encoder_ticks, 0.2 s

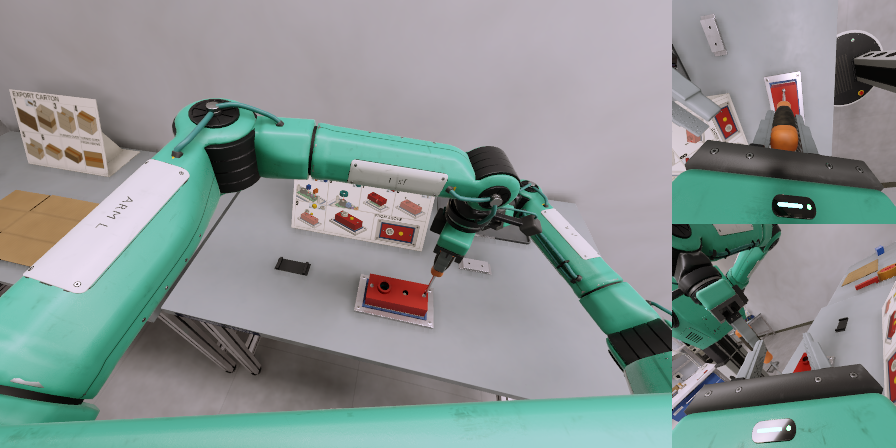R joints 31 45 -27 78 -38 100 -64, 533 -286 223, -35 94 2, 86 33 -39, 55. L joints 94 -14 -97 84 -86 82 -27, 432 -235 224, 0 0 -100, -82 57 0, 29. Torso joints 746. Base. Head -2 49. Camera 134 -7 684, 66 -2 -75, -4 -100 0
2400,2561,1737,2937,1620,3189,1316,55,3117,1891,946,3002,1073,2985,1738,29,746,0,0,2048,2022,2601

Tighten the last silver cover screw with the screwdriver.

2400,2561,1737,2937,1620,3189,1316,55,3123,1891,940,3004,1078,2977,2074,0,746,0,0,2048,2021,2601
